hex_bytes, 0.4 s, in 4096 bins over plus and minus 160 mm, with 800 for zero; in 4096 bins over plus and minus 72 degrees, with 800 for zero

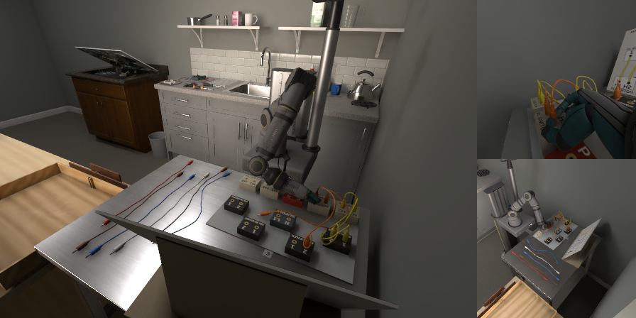R 260 481 602, 80 59 13, 30 -20 -93, 1, tips 21 29 90, 16 47 91, 6 38 52. Base. Camera 621, 1 49 87, 100 -1 0

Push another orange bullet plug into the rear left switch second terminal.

80980C7EC800800800EDA8097918287ED878829800800800800800800
